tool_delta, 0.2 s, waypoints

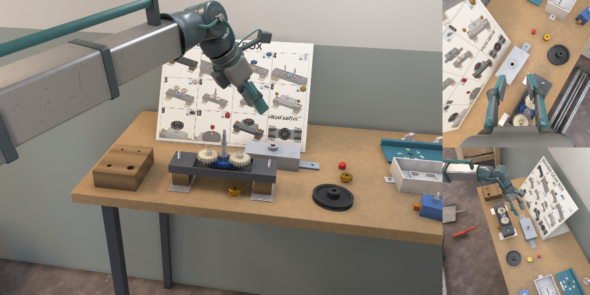R 87 325 829, 52 82 24, 41 0 -91, 40. Camera 507, 1 47 88, 100 -2 0

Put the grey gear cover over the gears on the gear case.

R522489544505503493500
